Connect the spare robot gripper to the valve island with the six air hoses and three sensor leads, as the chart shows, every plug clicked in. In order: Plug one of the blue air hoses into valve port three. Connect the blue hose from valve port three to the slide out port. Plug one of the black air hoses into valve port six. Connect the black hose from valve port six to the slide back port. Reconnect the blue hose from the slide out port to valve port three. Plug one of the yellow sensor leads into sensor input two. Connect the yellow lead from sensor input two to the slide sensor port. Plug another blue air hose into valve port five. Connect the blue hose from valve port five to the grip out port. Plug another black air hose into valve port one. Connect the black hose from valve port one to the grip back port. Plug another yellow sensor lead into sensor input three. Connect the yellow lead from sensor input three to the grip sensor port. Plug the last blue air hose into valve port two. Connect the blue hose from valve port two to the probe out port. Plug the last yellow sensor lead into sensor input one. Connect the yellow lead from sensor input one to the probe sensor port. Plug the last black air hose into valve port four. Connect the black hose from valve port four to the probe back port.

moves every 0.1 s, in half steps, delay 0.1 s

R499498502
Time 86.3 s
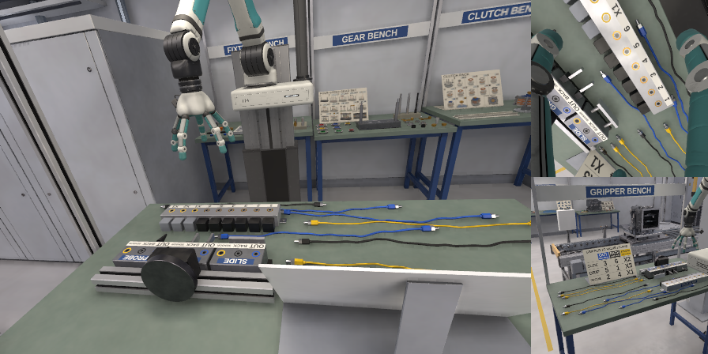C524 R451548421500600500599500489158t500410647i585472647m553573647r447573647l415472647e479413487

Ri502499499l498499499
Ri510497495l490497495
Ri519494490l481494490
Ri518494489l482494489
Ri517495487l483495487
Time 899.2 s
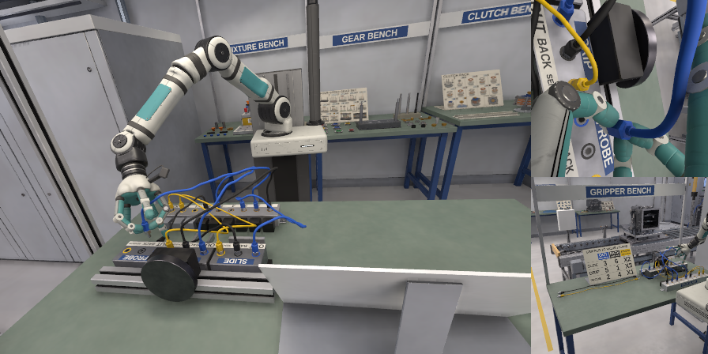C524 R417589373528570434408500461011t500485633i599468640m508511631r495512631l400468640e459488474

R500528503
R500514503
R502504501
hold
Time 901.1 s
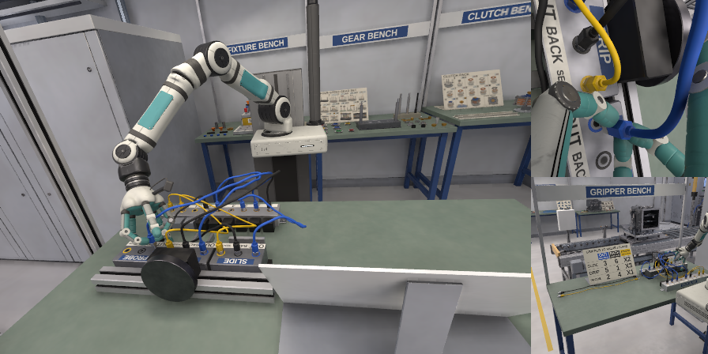C524 R418595373526577441408502461011t500485633i599468640m508511631r495512631l400468640e460490471

hold
R502506501
R502516501
R500516503
R500508503
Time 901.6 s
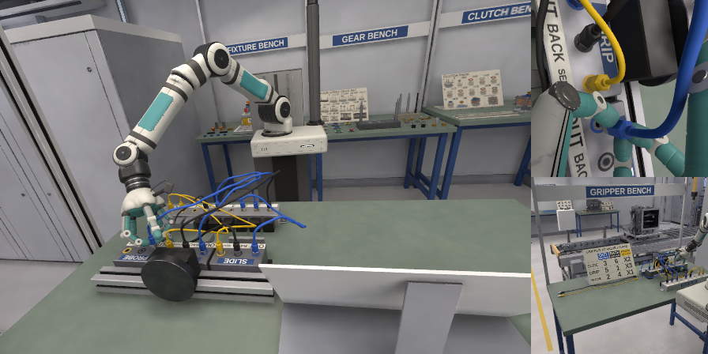C524 R418598373526577441408502461011t500485633i599468640m508511631r495512631l401468640e459491471

R501504506
R501502506498500499500
R500500507497500498500
R500500507496500499500
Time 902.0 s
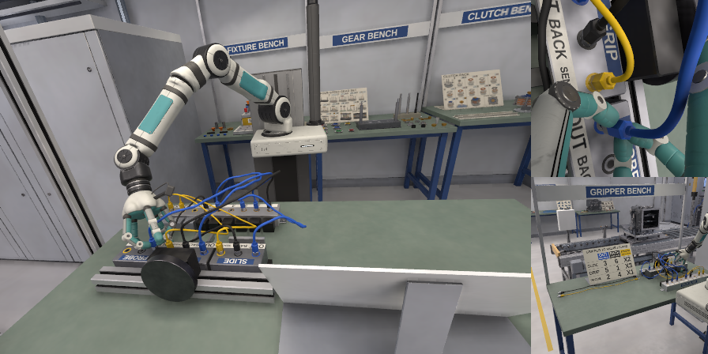C524 R418598373527576441408502461011t500485632i599468640m508510631r496512630l401468640e458492471

R499500504496500499500
R499502504496500499500
R499502504500500500500
R500502507504500501500
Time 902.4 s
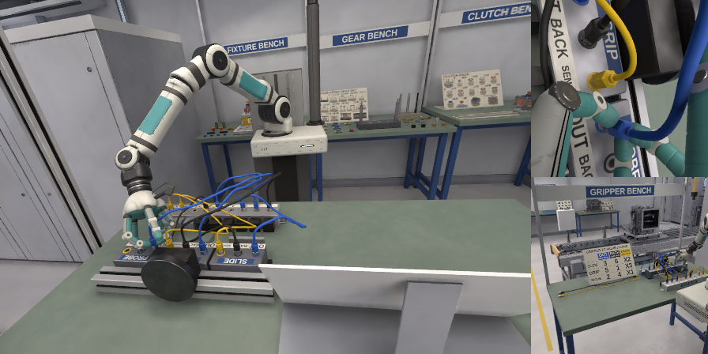C524 R417599374527574438408502462011t500485632i599468640m508510631r496512630l401468640e458492471

R500502507506500502500
R498502506508500503500
R499502504511500506500
R502502504511500506500
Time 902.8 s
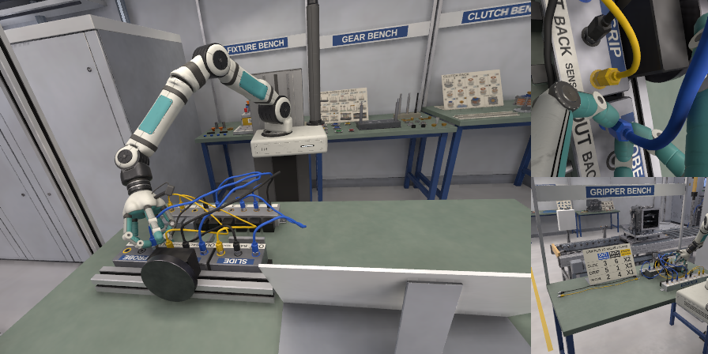C524 R417599375526577442408502462011t500485632i599468640m508510630r496512630l401468641e459491471

R502502504508500503500
hold
hold
R500502503t500513489i501499499m493491493r502489493
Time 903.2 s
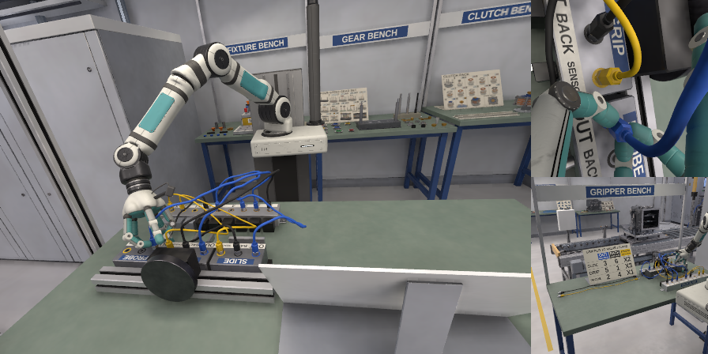C524 R417599375524580445408502462011t500485632i599468640m508510630r496512630l401468641e459491471

R500504503t500519484m490487488r506485488l499499499
Rt500519483m489487488
R500502503r506484488
R500500503i502500499m489487488l501501501
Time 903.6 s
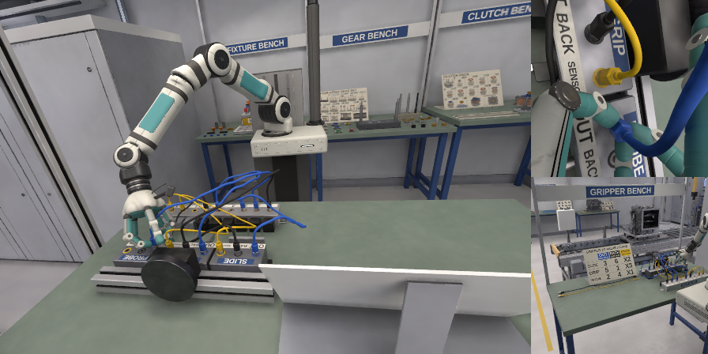C524 R417599375524580446408502462011t500485632i598468641m508509630r496512630l400467640e459491470

R502500501
R500500500
R499498502t500520482m489487487r506484487l500500499
R498500503
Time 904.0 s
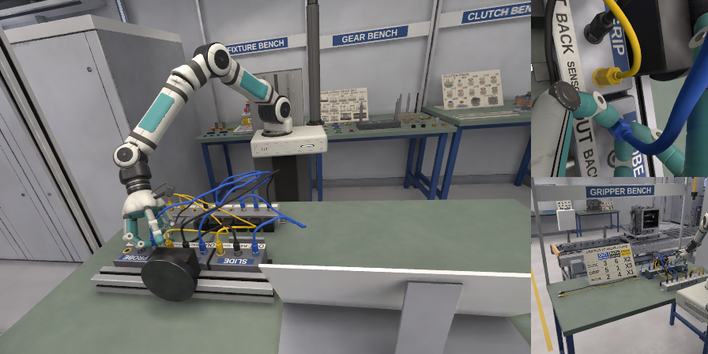C524 R417599375524580446408502462010t500485633i600468640m508509631r496512631l402468641e459491470

R499502502
R500504500
R499504502
R498502503
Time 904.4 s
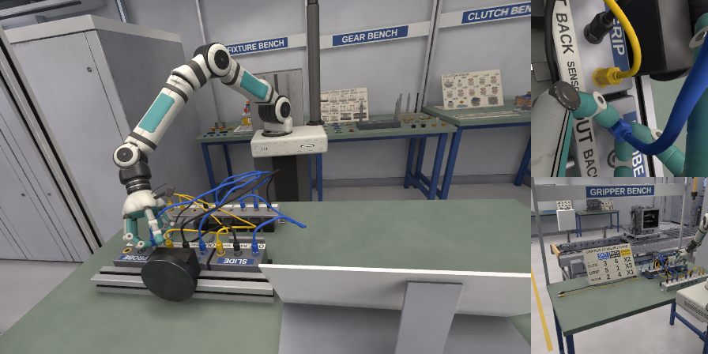C524 R417599375524580446408502462010t500485633i600468640m508509631r496512631l405469643e459491470

R498500503
R500500503
R500502503
R500504503
hold
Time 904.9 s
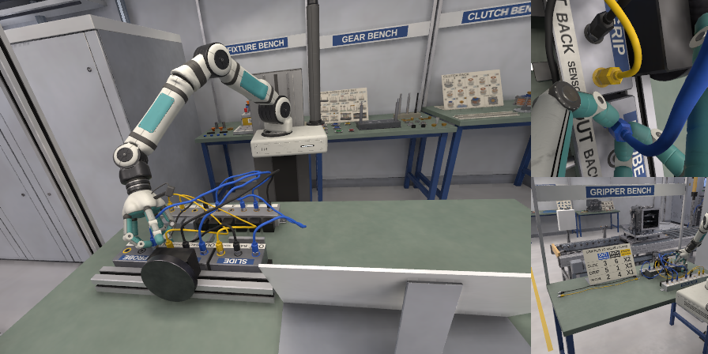C524 R417599375524580446408502462010t500485633i600468640m508509631r496512631l405469643e459491470

R502506501
hold
R502504504
R502502504
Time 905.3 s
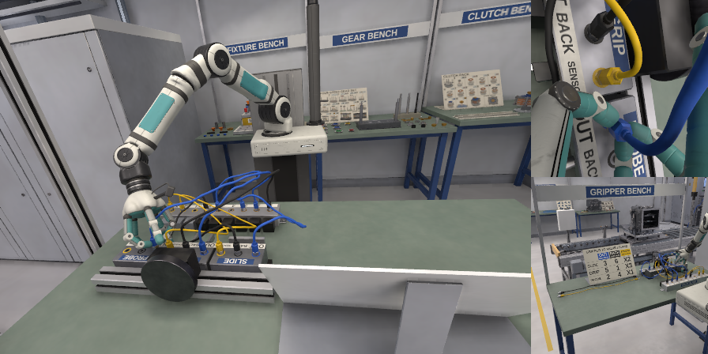C524 R417599375524580446408502462010t500485633i600468640m508509631r497512631l405469643e459491470

R502502501
R502504501
hold
R502506501
R503506502
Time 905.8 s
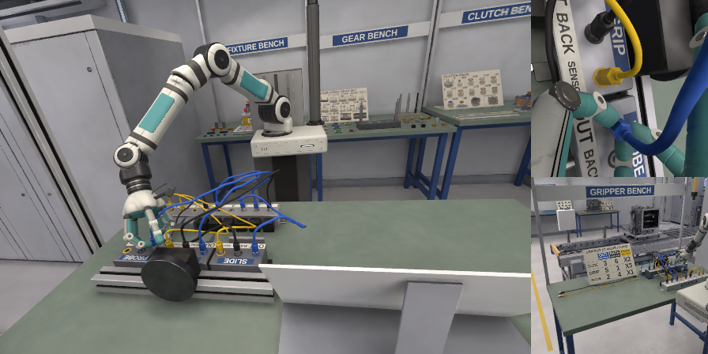C524 R417599375524580446408502462010t500485633i600468640m508509631r497512631l405469643e459491470

R504502501
R503502500
R503504500
hold
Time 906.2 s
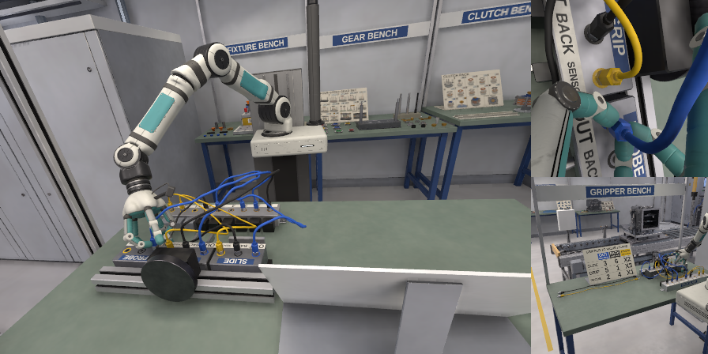C524 R417599375524580446408502462010t500485633i600468640m508509631r497512630l405469643e459491470

R502506501
hold
R503504500
R503502500
hold
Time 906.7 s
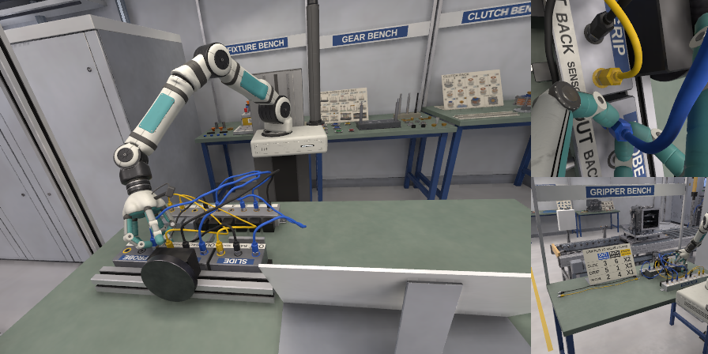C524 R417599375524580446408502462010t500485633i600468640m508509631r497512630l405469643e459491470

hold
R502504501
R502506501
hold
R501504498
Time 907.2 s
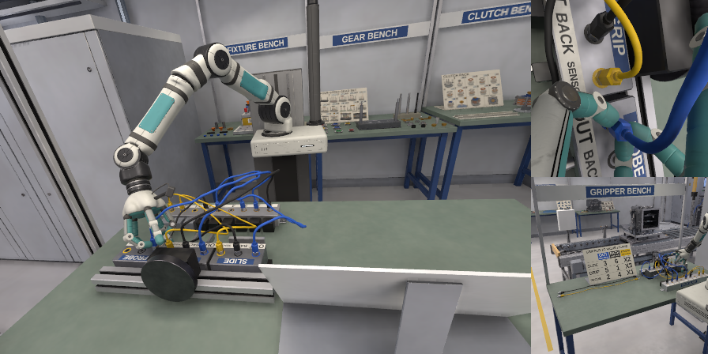C524 R417600375524580446408502462010t500485633i600468640m508509631r497512630l405469643e459492470

R500500500
hold
R502502501502500501500
R502506501
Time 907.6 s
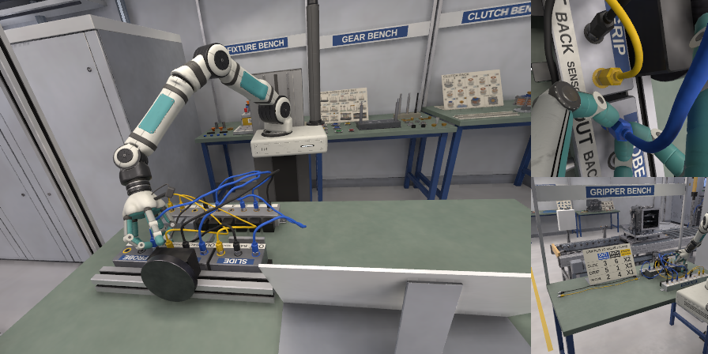C524 R417600374524581446408502462010t500485633i600468640m508509631r497512631l405469643e459492470

R502506501503498500500
R502508501
R502508501503500500500
R502510501503500500500
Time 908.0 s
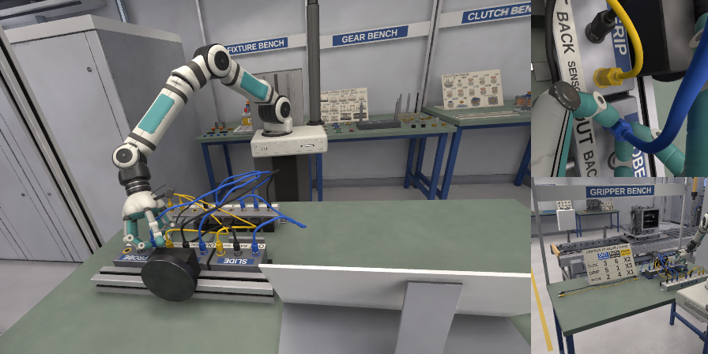C524 R417600374525582448408503462010t500485633i600468640m508509631r497512630l405469643e459492470

R502510501506500499500
R503508502
R503508502503500500500
R503508502503500500500
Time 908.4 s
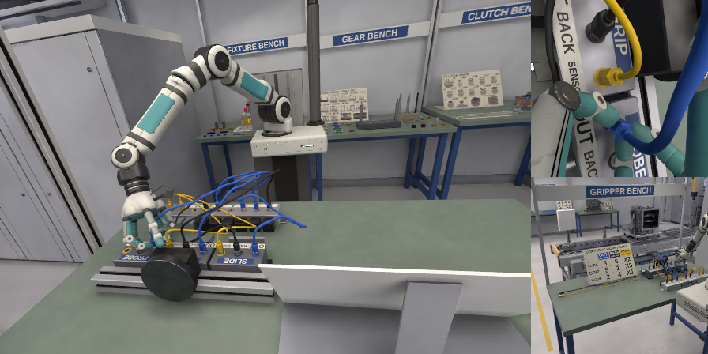C524 R417600374525583450408504462010t500485633i600468640m508509630r497512630l405469643e459493469

hold
R503506502
R503504502
hold
R502500501
R500500503
hold
